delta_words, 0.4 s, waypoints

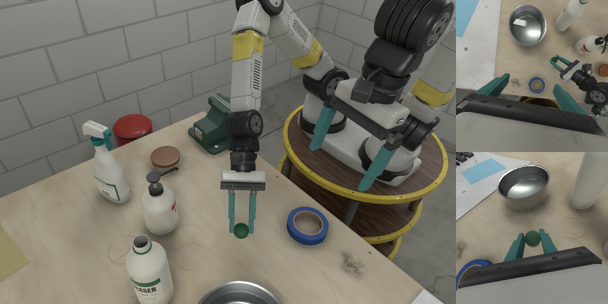R 39 709 502, -3 71 -71, -100 0 3, 36. L 210 429 449, -17 98 -6, -56 -5 83, 110. Camera 791, 1 67 74, 100 -1 0

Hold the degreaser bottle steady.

R left 91 up 106 near 38 ccw 1 close 10 L left 96 down 73 near 24 tipnear 9 cw 8 tipleft 22
